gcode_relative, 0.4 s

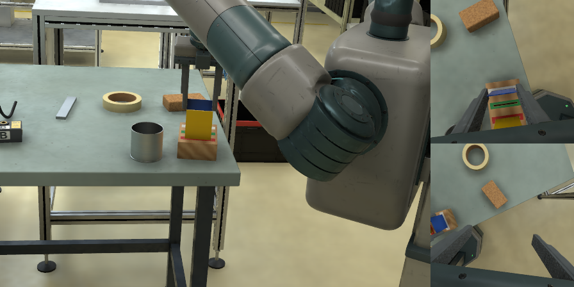R 549 -470 260, 0 0 -100, 0 -100 0, 128. L 494 -229 103, 11 -23 -97, -90 -44 0, 59. Camera -125 1067 634, 37 -84 -40, -90 -43 8

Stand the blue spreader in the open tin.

T2 G91 G1 X0.2 Y0.3 Z26.7 A0.0 B0.0 C0.0 S48.9
